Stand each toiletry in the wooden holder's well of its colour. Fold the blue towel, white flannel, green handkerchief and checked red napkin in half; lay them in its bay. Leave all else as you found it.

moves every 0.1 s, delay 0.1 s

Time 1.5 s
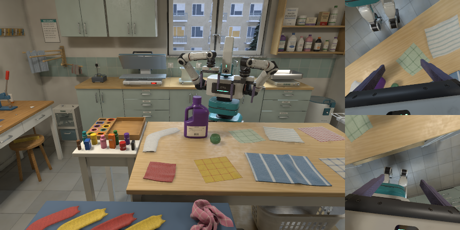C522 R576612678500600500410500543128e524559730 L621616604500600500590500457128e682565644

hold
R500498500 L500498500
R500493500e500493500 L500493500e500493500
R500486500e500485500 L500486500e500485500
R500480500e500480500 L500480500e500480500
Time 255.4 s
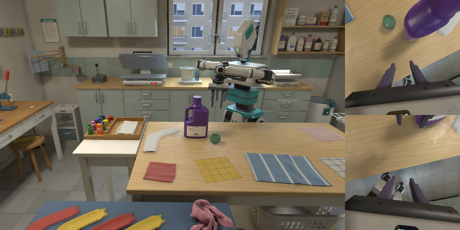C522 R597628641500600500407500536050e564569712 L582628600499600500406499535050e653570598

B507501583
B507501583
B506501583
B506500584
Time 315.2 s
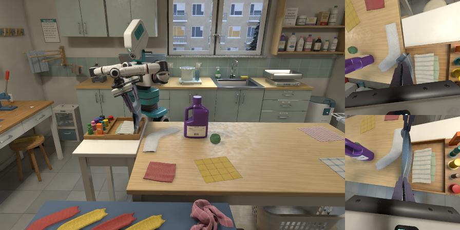C522 R434623629530588464406535507005e343579676 L434626576535594500406535500004e481558601

R500512500 L498512500
R498511500 L496511500
R496511500500501500500 L495511500500501500500
R494511500 L494511500
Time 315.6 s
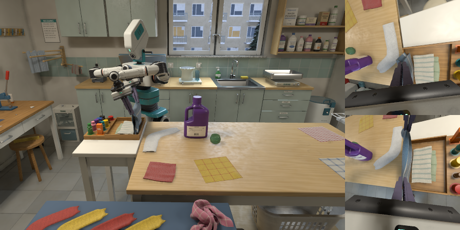C522 R433628629530588463407535508005e343582676 L433631576536593499407536501004e480560600

R493510500 L493510500
R492509500 L491509500
R491509500 L490509500
R490509501 L490509500
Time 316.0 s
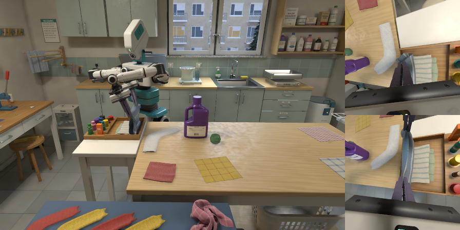C522 R430633629530588463407535508005e340585677 L429635576536593499407536502004e477562599

R490509501 L490509500
R490509500 L490508500
R490509500 L490509500
R490508500 L490509500
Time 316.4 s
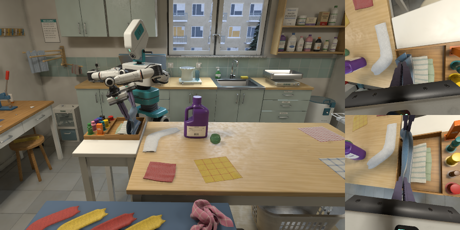C522 R425637629530588463407535508005e336587680 L425639576536593499407536502004e472564599

R490508500 L490509500
R490509500 L490509500
R491509500 L491509500
R490509500 L490508500
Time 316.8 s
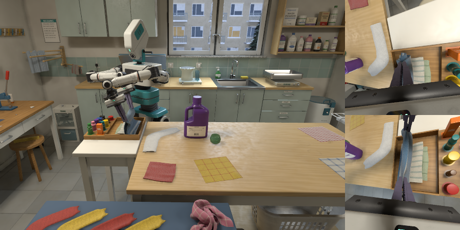C522 R421641629530588463407535508005e333590683 L420644576536593499407536502004e467567599

R490509500 L490509500
R490509500 L490509500
R491509500 L490509500
R490509500 L490509500
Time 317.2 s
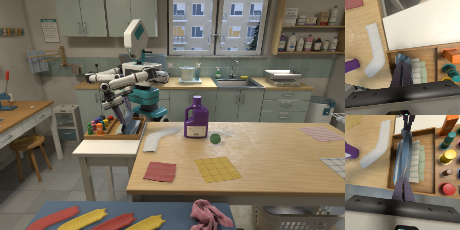C522 R417645629530588463407535508005e329592686 L416647576536593499407536502004e462569600

R490509501 L491509500
R490509501 L491508500
R490509500 L490509500
R490509500 L490509500
